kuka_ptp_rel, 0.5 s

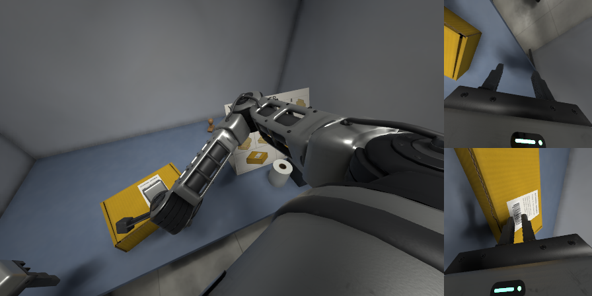R joints 75 22 -112 124 -160 88 18, 394 -33 111, 68 8 -72, 72 8 69, 16. L joints 96 66 -116 134 -109 72 -83, 325 239 135, 11 1 -99, -45 89 -4, 60. Torso joints 467. Base. Head -39 45. Camera 104 -51 543, 56 -44 -70, -62 -78 0

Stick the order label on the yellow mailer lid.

R: PTP_REL {A1 3.87, A2 0.41, A3 8.29, A4 -11.59, A5 27.94, A6 -9.50, A7 -16.17}
